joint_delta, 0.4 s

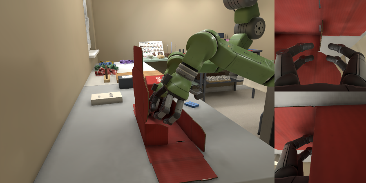R joints -16 -28 57 68 148 85 82, 518 -101 9, 44 0 -90, -1 100 0, 0, tips 19 -9 129, 18 5 129, -18 6 130, -18 -8 130. L joints -7 -23 50 87 30 -99 -53, 547 142 102, 53 -5 -85, 2 100 -5, 34, tips 18 26 131, 18 -23 130, -18 -24 130, -18 25 130. Torso joints 724. Base. Camera 666 675 346, -11 -96 -28, -99 12 -4

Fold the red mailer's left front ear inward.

R499500488499506479512501t499512492i500482488m500481485r500520485 L589498626397777242584526t500512507i500486508m500487508r500513509 B500500500
